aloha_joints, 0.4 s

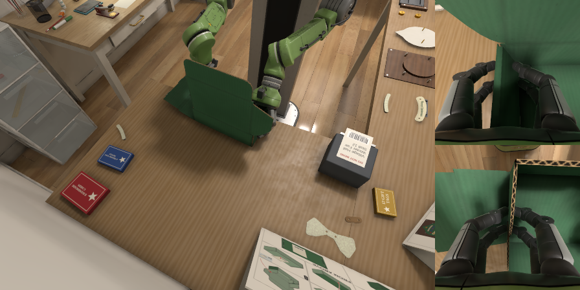R joints -13 -19 52 67 138 121 64, 458 -112 822, 5 0 -100, 4 100 0, 0, tips 19 -3 143, 18 11 145, -18 7 144, -18 -7 145. L joints -19 -30 34 90 146 58 -87, 520 108 836, 74 0 -68, -8 -99 -9, 23, tips 18 15 147, 18 -24 147, -18 -19 147, -18 28 147. Torso joints 748. Base. Camera 946 219 1463, -45 -27 -85, -44 90 -6
[-0.337, -0.527, 0.593, 1.570, 2.551, 1.007, -1.515, 0.18, 0.018, 0.015, 0.147, 0.018, -0.024, 0.147, -0.018, -0.019, 0.147, -0.018, 0.028, 0.147, -0.233, -0.326, 0.905, 1.172, 2.407, 2.107, 1.117, 0.00, 0.019, -0.003, 0.143, 0.018, 0.011, 0.145, -0.018, 0.007, 0.144, -0.018, -0.007, 0.145, 0.748, 0.000, 0.000, 0.000]

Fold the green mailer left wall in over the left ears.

[-0.306, -0.533, 0.600, 1.575, 2.619, 1.008, -1.560, 0.00, 0.018, 0.001, 0.140, 0.018, -0.004, 0.139, -0.018, 0.003, 0.138, -0.018, 0.008, 0.140, -0.233, -0.328, 0.906, 1.173, 2.406, 2.107, 1.117, 0.00, 0.018, 0.003, 0.140, 0.018, 0.004, 0.142, -0.018, -0.005, 0.139, -0.018, 0.006, 0.138, 0.748, 0.000, 0.000, 0.000]
